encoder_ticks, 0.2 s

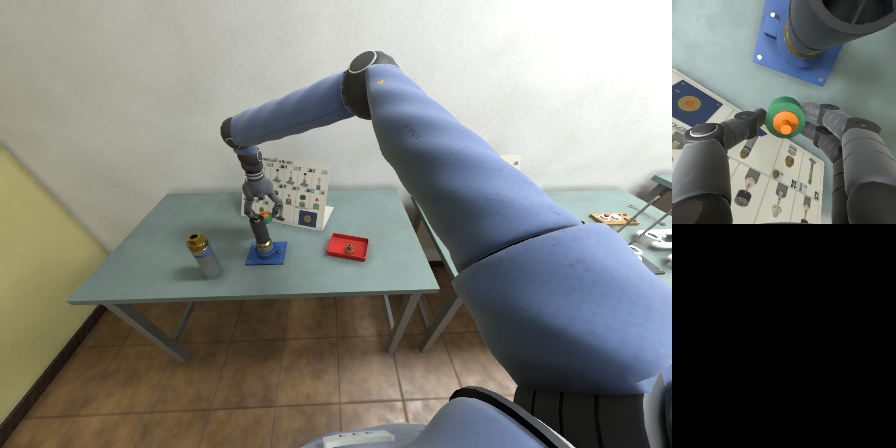R joints 105 4 -122 70 -65 24 66, 914 55 116, 0 0 -100, -2 100 0, 42, tips 0 -33 176, 15 31 178, -15 32 178. Torso joints 641. Base. Head -16 41. Camera 140 -26 704, 72 -21 -66, -28 -96 0
3246,2093,656,2841,1308,2327,2794,42,0,-33,176,15,31,178,-15,32,178,641,0,0,2048,1865,2515

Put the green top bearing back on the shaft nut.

3278,2104,682,2872,1272,2341,2842,28,0,-18,172,15,19,175,-15,20,175,641,0,0,2048,1867,2515
